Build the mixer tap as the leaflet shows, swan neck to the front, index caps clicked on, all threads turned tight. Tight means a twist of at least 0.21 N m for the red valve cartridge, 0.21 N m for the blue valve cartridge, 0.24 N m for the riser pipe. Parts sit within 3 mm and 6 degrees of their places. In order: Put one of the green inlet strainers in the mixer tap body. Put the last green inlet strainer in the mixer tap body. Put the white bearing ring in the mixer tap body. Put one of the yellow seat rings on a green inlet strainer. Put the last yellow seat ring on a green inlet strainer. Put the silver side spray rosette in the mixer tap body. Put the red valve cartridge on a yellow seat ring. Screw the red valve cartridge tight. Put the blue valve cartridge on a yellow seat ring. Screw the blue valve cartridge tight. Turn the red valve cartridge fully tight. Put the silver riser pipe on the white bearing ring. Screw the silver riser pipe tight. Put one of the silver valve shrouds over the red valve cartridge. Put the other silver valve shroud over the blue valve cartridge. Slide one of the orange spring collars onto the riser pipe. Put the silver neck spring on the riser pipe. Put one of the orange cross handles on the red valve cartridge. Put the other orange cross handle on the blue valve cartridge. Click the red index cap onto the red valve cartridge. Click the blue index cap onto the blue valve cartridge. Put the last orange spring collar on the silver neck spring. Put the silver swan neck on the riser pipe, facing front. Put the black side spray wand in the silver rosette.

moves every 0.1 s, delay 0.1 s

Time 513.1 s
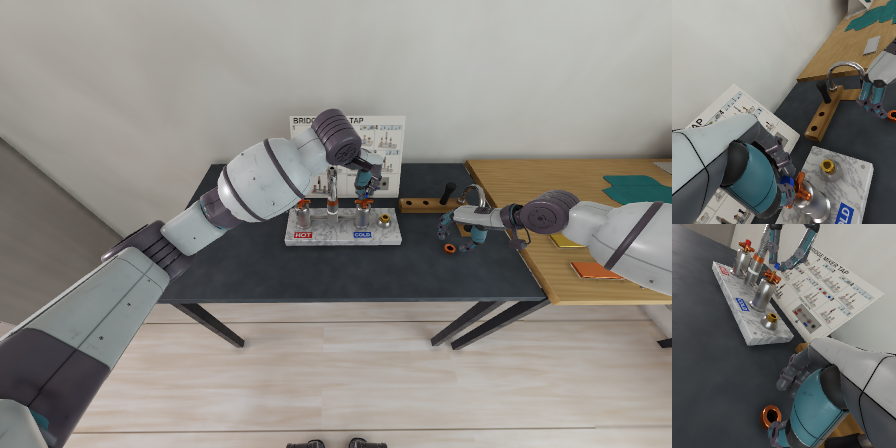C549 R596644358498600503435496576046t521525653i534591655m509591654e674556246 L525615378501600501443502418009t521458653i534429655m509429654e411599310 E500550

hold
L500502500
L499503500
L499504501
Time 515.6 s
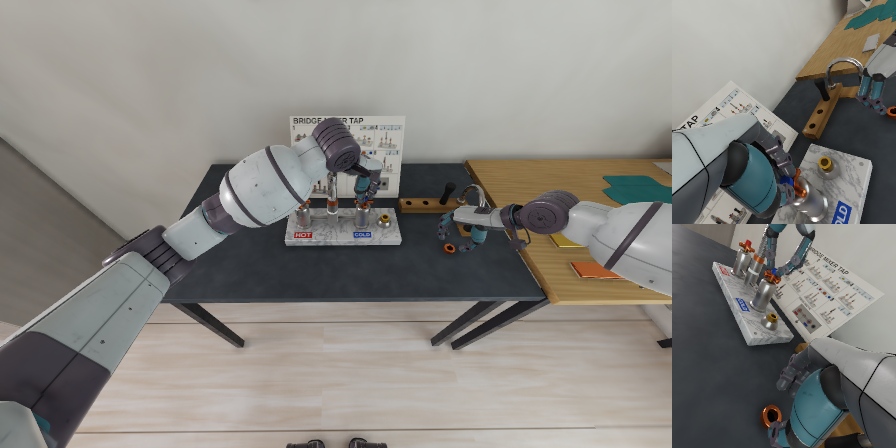C549 R596644358498600503435496576046t521525653i534591655m509591654e674556246 L525619378501600502443502418007t521457653i535430654m508430653e411601308 E500550

hold
Lt503480494i497508497
L500507501
L500503501
L500499501
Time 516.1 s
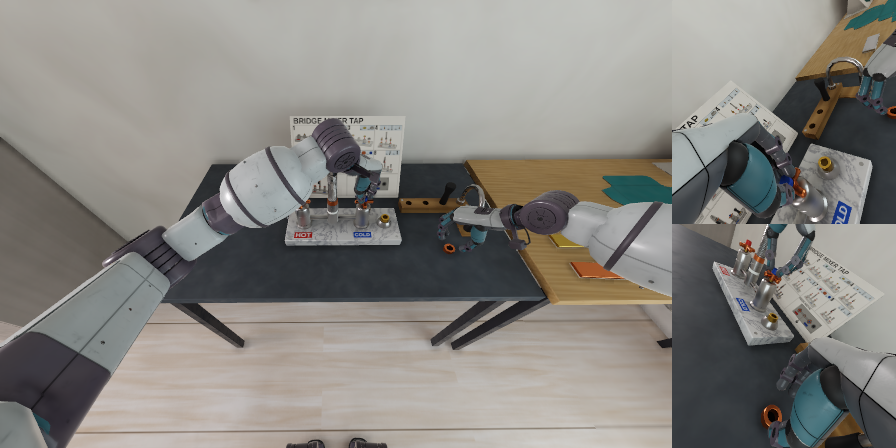C549 R596644358498600503435496576046t521525653i534591655m509591654e674556246 L525619378501600502443502418007t521458653i534430654m509430653e411601308 E500550

L500497501
L500497501
hold
hold
R500504499 Lt501490497i499505498m500504498
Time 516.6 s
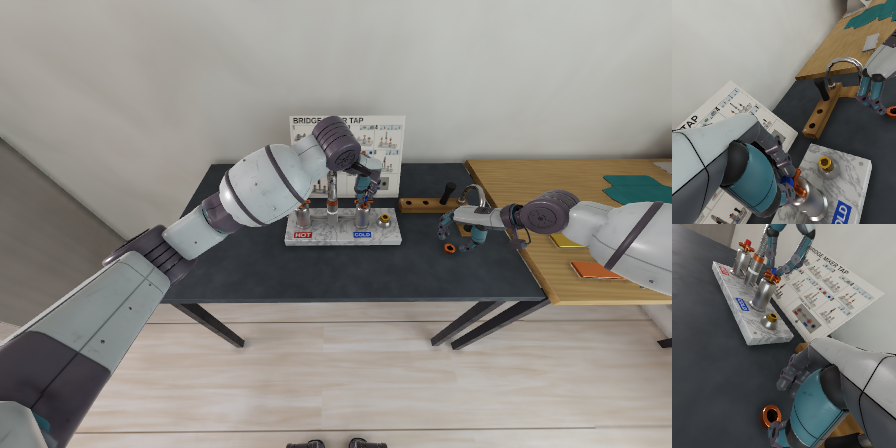C549 R596644358498600503435496576046t521525653i534591655m509591654e674556246 L525619378501600501443502418008t521458653i534430655m509430654e411601308 E500550

R501509499 Lt500501500i500501500m500501500
R501516499 Li500499500m500499500
R501519499
R501517499 Lt500500499i500499500m500499500
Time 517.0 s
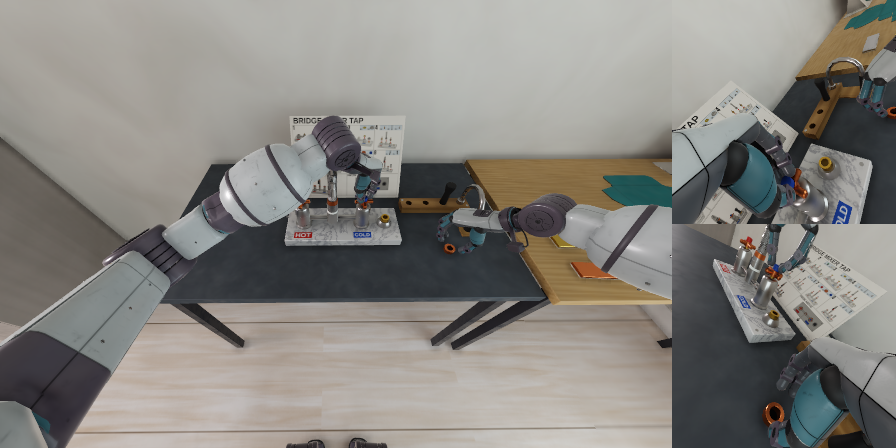C549 R596647357497600503435496576046t521525653i534591655m509591654e674557246 L525618378501600501443502418011t521460653i534429655m509430654e411601308 E500550

R500512500 Li500499500m500498500
R499506500 Lt500504500i500494500m500495500
Lt500507500i500492499m500492500
Lt501505501i500493500
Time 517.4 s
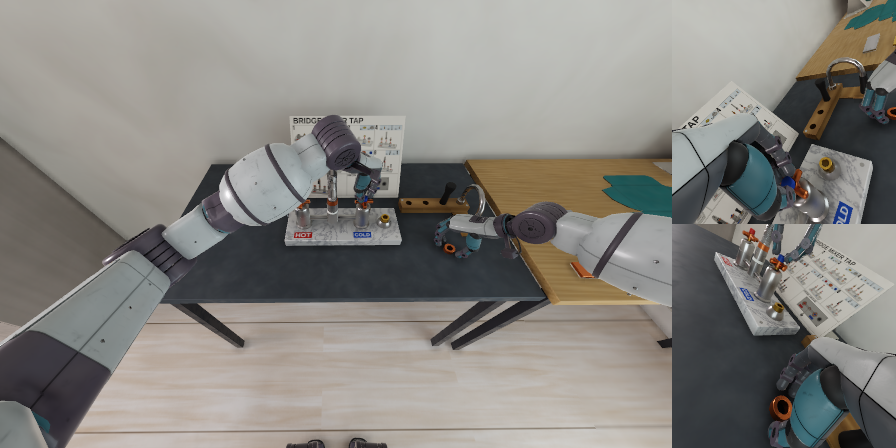C549 R597653357497600503435496576046t521525653i534591655m509591654e673559247 L525618378501600502443502418013t521461653i534427655m509428654e411601309 E500550

Rt500501500i500498500m500499500 Lt501501500m500495500
Rt500504500i500495500m500495500
hold
Rt500504500i500495500m500495500 Lm500500501
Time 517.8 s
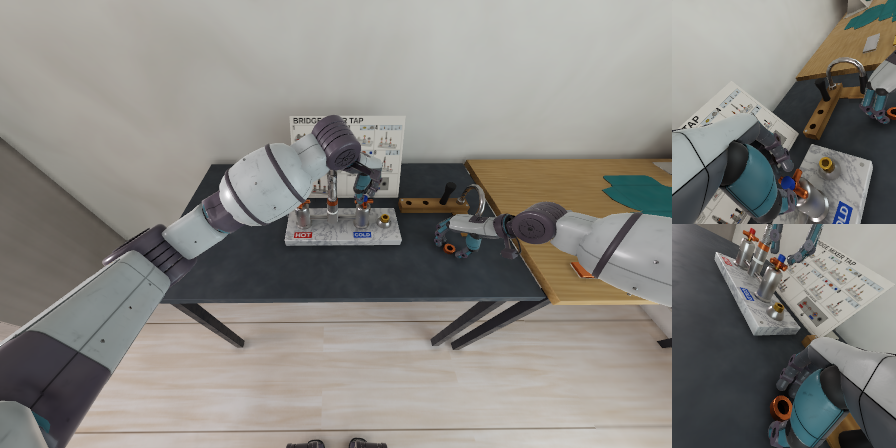C549 R596653357498600503435496576044t521525653i534589655m509590654e673559247 L525618378501600501443502418025t521465653i534420655m509420654e411601309 E500550

Rt500504500i500495500m500495500
Ri500495500m500495500
Rt500504500i500495500m500495500
Rt500504500i500495500m500495500
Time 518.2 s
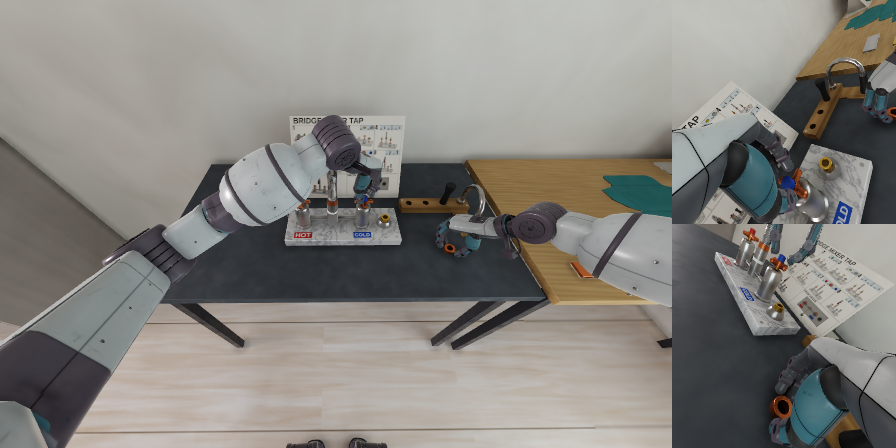C549 R596653357498600503435496576033t521529653i534582655m509583654e673559247 L525618378501600501443502418025t521465653i534419655m509420655e411601309 E500550

Rt500504500i500495500m500495500
Rt500504500i500495500m500499500
Rt500499500i500495500m500501500
Rt500503499i500499499m500498499
